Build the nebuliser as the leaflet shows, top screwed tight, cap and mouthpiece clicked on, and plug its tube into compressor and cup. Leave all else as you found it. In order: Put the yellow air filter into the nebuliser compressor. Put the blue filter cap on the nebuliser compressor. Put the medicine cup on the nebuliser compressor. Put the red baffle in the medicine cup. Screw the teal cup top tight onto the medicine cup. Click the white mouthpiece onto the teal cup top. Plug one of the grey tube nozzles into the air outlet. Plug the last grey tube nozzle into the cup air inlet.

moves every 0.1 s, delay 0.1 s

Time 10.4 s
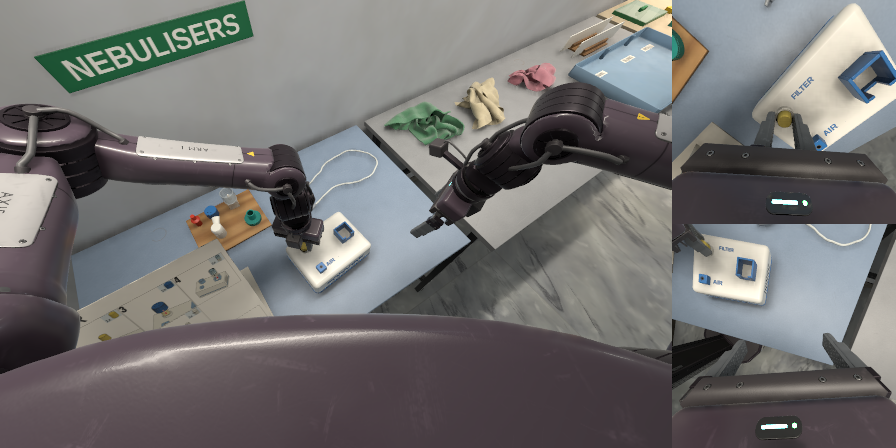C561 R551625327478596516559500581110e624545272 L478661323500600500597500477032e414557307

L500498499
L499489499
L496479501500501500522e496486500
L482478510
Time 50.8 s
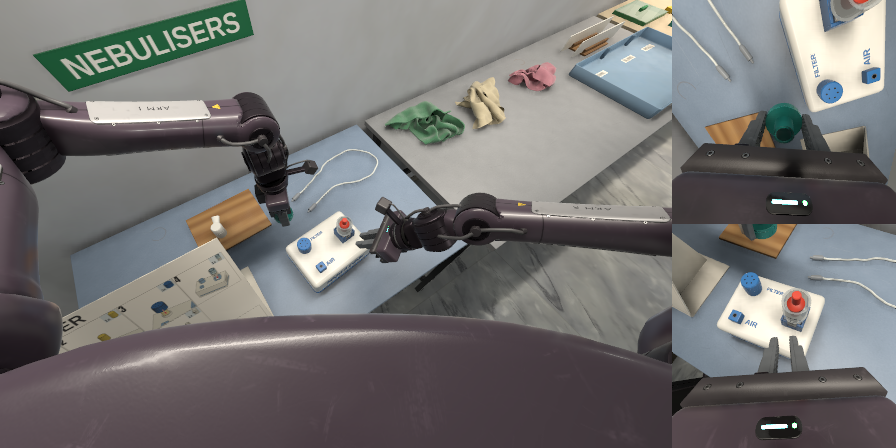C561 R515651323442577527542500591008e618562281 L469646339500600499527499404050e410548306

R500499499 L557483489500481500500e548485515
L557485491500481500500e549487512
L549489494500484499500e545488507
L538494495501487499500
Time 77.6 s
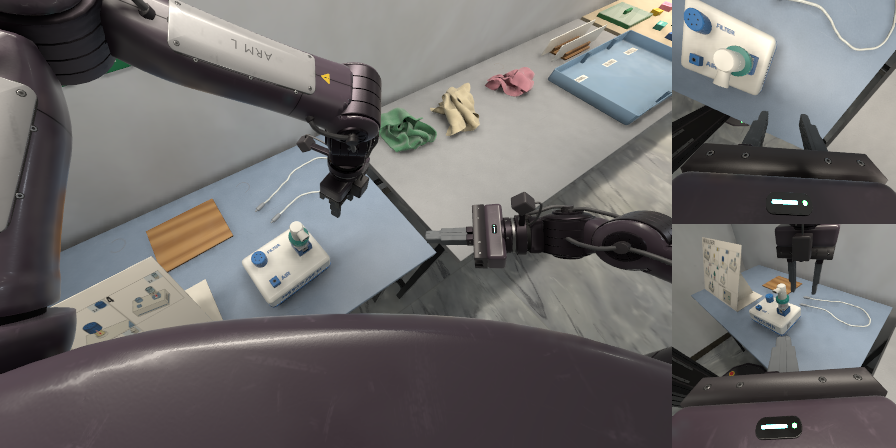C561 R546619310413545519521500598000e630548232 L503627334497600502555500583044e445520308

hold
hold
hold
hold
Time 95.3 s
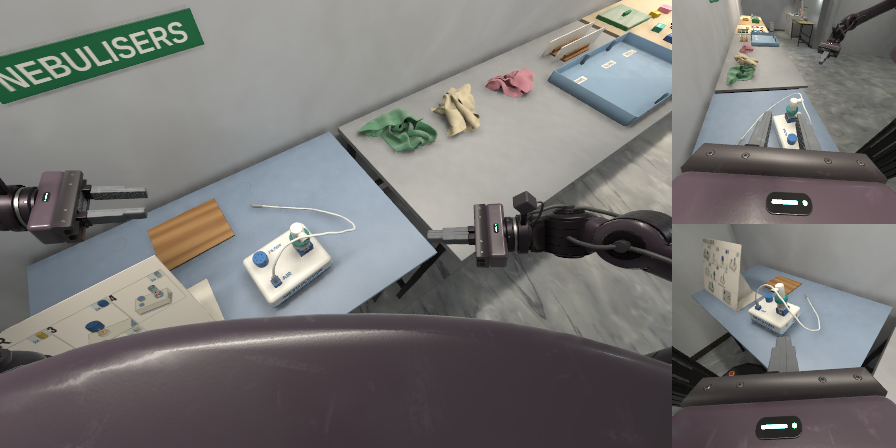C561 R547619311413545519521500598000e631548233 L416595316589534530532500405034e374524226

B503513504
B504524507
B506535509
B508544511
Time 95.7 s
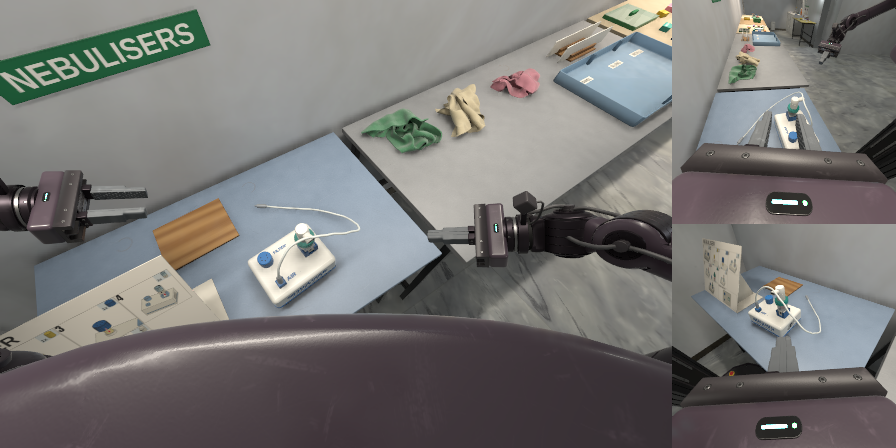C561 R546619311412544519521500598000e629548234 L416595316589535530532500405034e371524226

B509550514
B510554515
B510557516
B510557516
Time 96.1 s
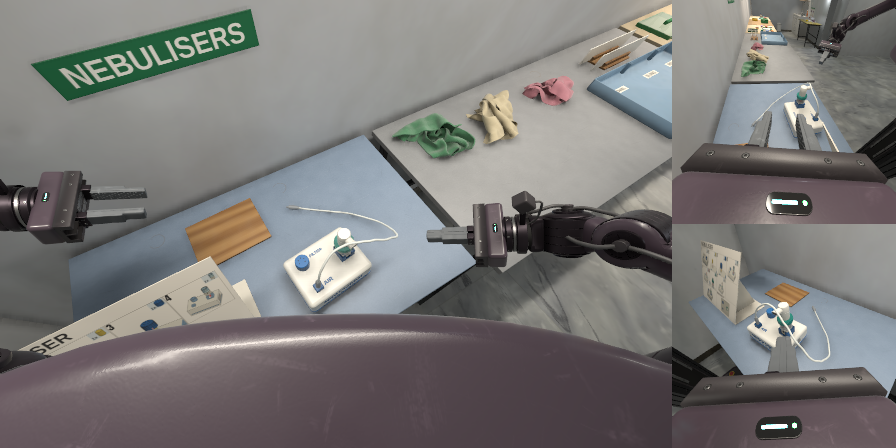C561 R547619311413545519521500598000e631548233 L416596316589534530532500405034e374524226

B510554515
B509550514
B508544512
B507536510
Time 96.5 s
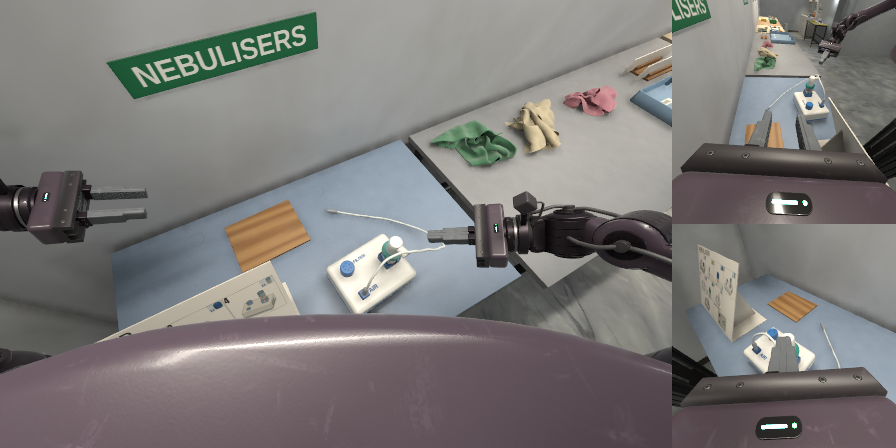C561 R547619311413545519521500598000e632548233 L417596316589534530532500405034e375524226

B505527507
B503516505
B501506502
hold
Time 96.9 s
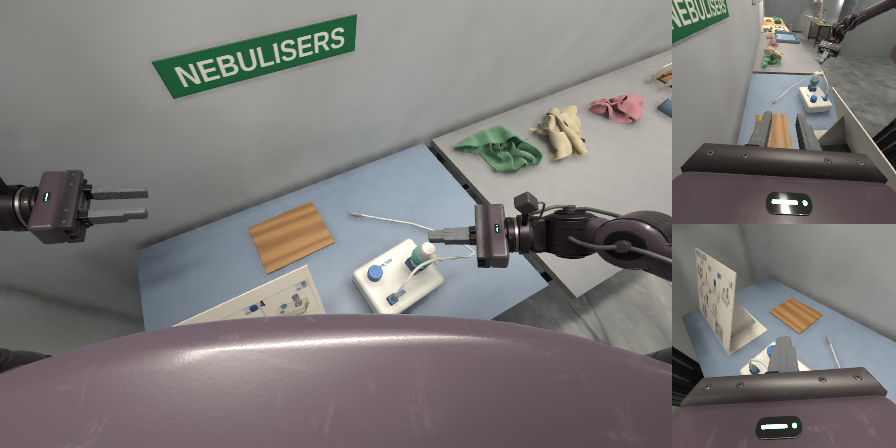C561 R548619310413545519521500598000e633548232 L417596316589534530532500405034e376523226

hold
hold
hold
hold
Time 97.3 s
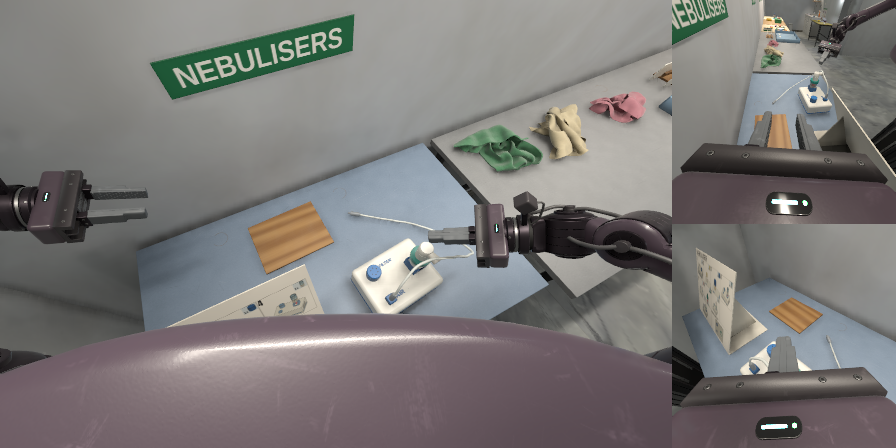C561 R547619311413545519521500598000e630548233 L416595316589535530532500405034e373524226

hold
hold
hold
hold
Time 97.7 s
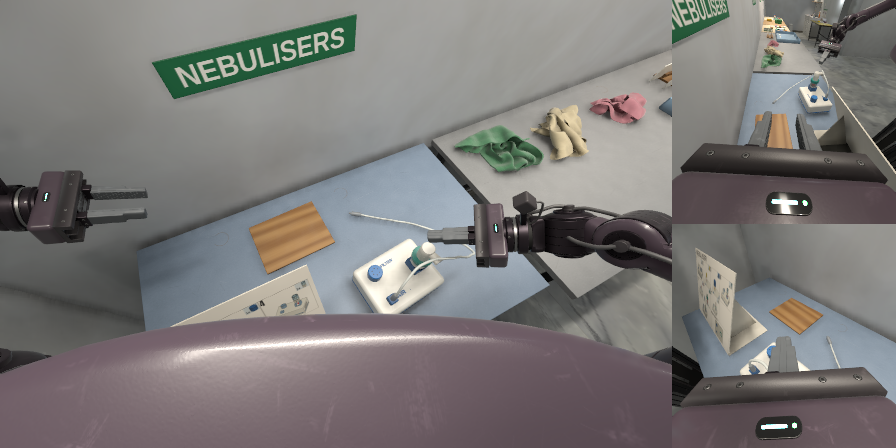C561 R547619311413545519521500598000e631548233 L416596316589534530532500405034e374524226

R497505508499500496540
R493511519498500491500
R489517530496501486500
R486522537495501482500
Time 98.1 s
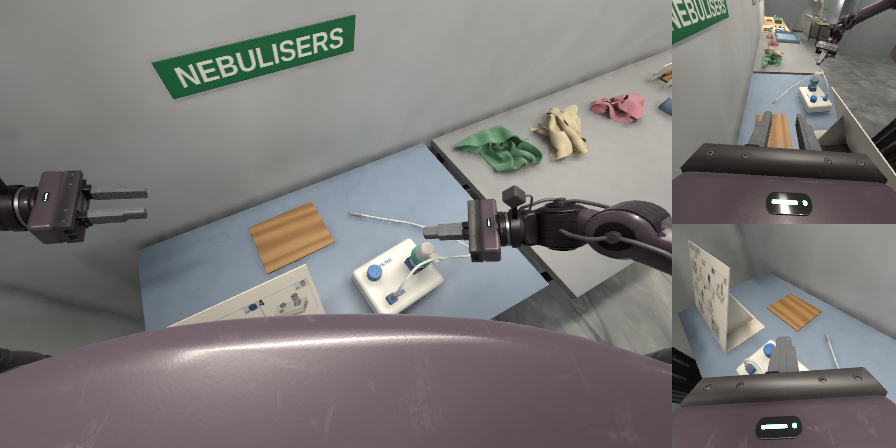C561 R546622315416551518521500598002e631549239 L416595316589535530532500405034e374524226

R483526541495501480500
R482528543495501480500
R480529542496501481500e472507574
R478530540496501482500e464504570
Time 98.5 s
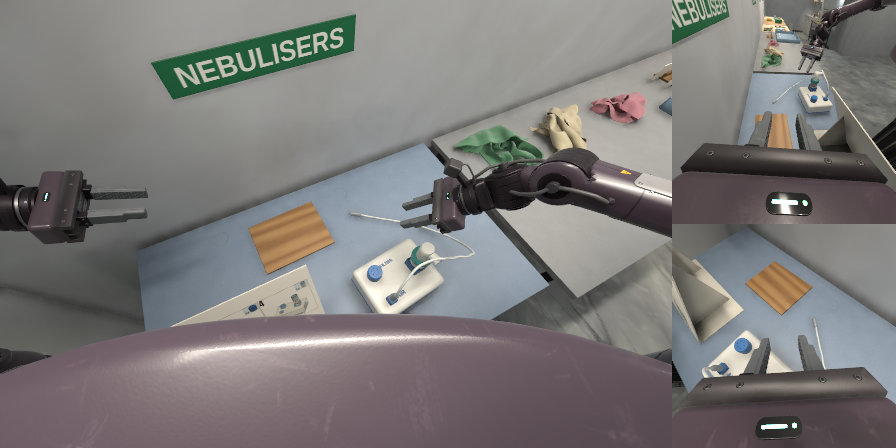C561 R539633332434573514523502597040e627553266 L416595316589535530532500405034e374524226

R477532537497501483500
R476533536497501484500
R476534533498502486500
R477534529498501488500
